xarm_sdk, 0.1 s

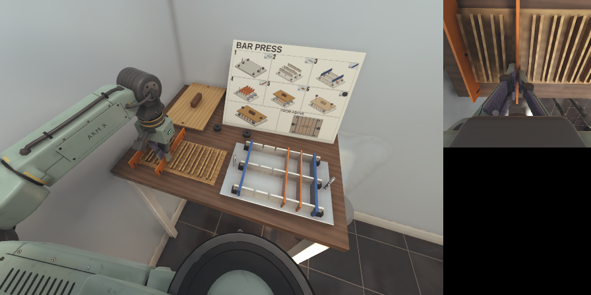R 539 278 881, 0 0 -100, -8 -100 0, 3. Base. Head 14 50. Camera 231 18 1344, 63 15 -76, 24 -97 0
arm.set_servo_cartesian([538.9, 277.7, 881.4, -179.8, 0.1, -4.4])
arm.set_gripper_position(24)
base.move(0.0, 0.0, 0.0)
head.move(13.7, 49.6)

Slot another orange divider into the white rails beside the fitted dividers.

arm.set_servo_cartesian([539.0, 275.7, 923.5, -179.8, 0.0, -4.4])
arm.set_gripper_position(0)
base.move(-0.1, -0.2, 0.0)
